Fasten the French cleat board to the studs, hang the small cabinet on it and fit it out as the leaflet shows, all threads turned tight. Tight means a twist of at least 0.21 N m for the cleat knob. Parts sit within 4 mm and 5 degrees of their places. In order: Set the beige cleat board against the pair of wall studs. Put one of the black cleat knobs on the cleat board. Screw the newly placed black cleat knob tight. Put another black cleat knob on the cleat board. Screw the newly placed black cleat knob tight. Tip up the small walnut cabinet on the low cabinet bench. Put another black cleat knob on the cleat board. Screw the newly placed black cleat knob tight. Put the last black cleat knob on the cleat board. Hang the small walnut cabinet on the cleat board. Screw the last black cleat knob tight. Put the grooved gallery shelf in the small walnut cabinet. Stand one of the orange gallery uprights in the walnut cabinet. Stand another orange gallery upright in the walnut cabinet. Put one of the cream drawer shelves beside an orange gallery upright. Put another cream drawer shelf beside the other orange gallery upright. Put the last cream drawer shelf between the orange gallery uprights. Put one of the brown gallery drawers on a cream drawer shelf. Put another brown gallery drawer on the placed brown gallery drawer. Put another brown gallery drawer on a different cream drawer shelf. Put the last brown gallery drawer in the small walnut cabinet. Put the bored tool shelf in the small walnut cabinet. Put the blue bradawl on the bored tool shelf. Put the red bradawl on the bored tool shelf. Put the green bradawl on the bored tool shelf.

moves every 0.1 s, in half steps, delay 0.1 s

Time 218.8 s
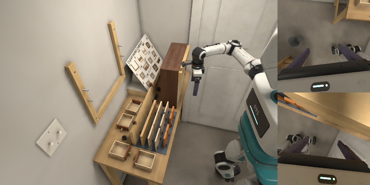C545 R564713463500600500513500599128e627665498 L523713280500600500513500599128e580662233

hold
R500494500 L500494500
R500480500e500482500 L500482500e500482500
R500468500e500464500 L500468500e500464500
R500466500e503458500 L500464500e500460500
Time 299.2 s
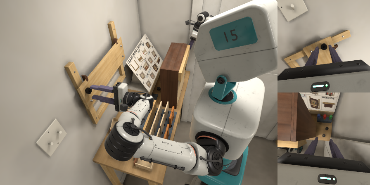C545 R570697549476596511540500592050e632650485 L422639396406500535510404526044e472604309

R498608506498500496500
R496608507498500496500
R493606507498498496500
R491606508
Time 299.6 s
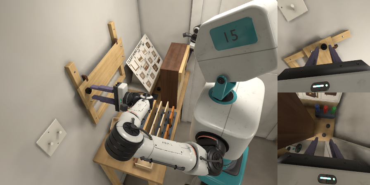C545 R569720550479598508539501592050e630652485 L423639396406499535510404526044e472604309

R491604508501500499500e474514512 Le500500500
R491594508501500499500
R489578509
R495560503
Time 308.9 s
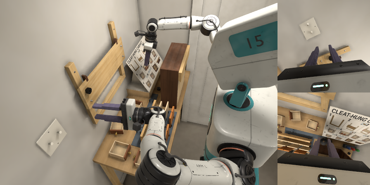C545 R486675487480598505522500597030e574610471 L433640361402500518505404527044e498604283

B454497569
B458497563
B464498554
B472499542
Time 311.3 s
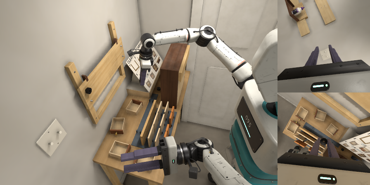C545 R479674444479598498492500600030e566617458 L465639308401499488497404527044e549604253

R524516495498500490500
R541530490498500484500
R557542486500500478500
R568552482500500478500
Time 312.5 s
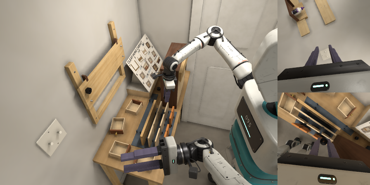C545 R514704434492600501492499600030e583626472 L465639308401499488497404527044e549604253

R521520488502500510500
R509508495500500504500
R504504499
hold
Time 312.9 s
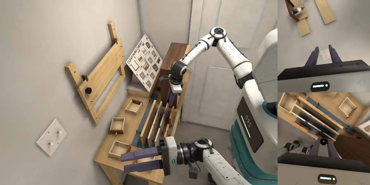C545 R519709431483599501493497600030e589630476 L465639308401499488497404527044e549604253

R500500500
hold
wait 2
Re500518504
Re499534509
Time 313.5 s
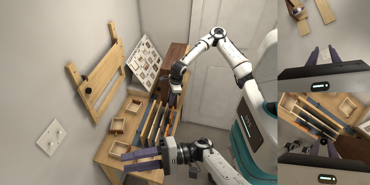C545 R519709431483599501492497600030e589630476 L465639308401499488497404527044e549604253

Re502536510
R500500500e501532508
Re500528506
Re497526503
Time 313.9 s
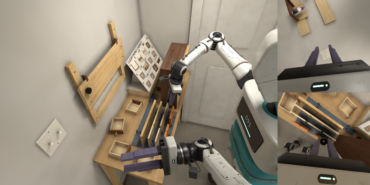C545 R519709431483599501492498600030e589637477 L465639308401499488497404527044e549604253

hold
hold
hold
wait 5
R491486504500500506500
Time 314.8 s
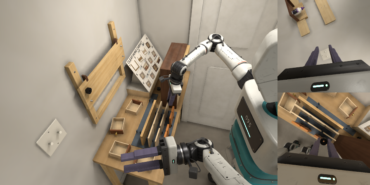C545 R519709431483599501493497600030e588640478 L465639308401499488497404527044e549604253

R478470509499500515500e516490502
R462446517499502524500e531486507
R450420526498504533500e542480507
R444396533498506544500e553488509
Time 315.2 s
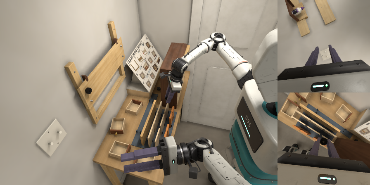C545 R514703433473596501493497600030e592639479 L465639308401499488497404527044e549604253

R441380536496506551500
R448372537496508555500
R456366541494510556500
R468360545495510558500
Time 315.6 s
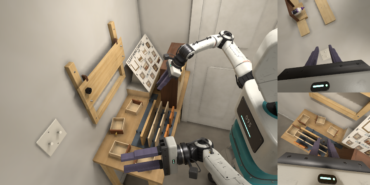C545 R502678441441580500499499600030e603640481 L465639308401499488497404527044e549604253

R478358547493510559500
R491358553488514563500
R505360556485514566500
R519368559479516568500e555584492
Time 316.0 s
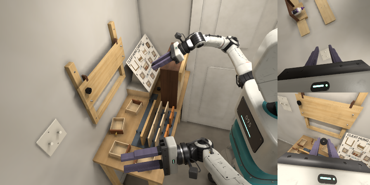C545 R497647451412547503507507600030e614651482 L465639308401499488497404527044e549604253

R530382559476516570500e552586484
R537408556472512565500e549590477
R540430549468508560500
R534454538469508553500
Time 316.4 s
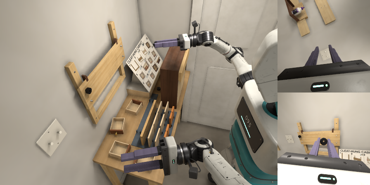C545 R503622464400500509509528595030e625669479 L465639308401500488497404527044e549604253

R525470527471506546500
R514480509473500541500
R507486495475496535500
R494492474477492530500
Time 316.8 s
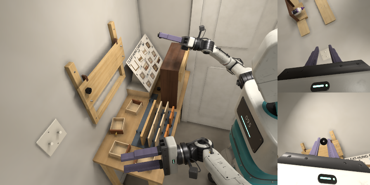C545 R509614469407468516498551586030e626686472 L465639308401500488497404527044e549604253

R483498455479488528500
R472500434480482525500
R462502420483476522500
R452504405486474518500
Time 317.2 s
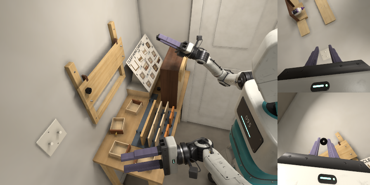C545 R506613460414451515478562575030e612702463 L465639308401500488497404527044e549604253

R446506394489476515500
R441508388491476510500
R438514385493478505500e428524431
R434522386500484500500
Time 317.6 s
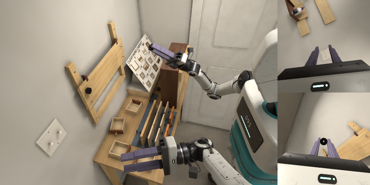C545 R495614438419442505458565563030e592713447 L465639308401500488497404527044e549604253

R429530388505488496500
R425538390509492490500
R426542392516496487500
R424548394524502484500e457492461
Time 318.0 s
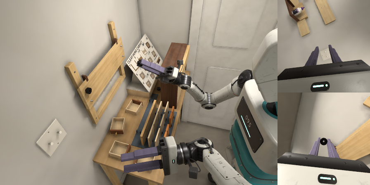C545 R480619413418443497453565560030e579716431 L465639308401500488497404527044e549604253

R423556397528506483500e458488465
R422564399536510482500e461484470
R421570406544516481500e460480475
R417580425552522480500
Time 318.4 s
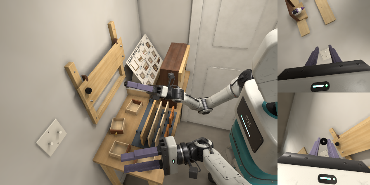C545 R465628392413452490460558572030e569714422 L465639308401500488497404527044e549604253

R415586443560528479500
R414584473567536480500
R417580502572540481500
R423570534574544480500e459458510
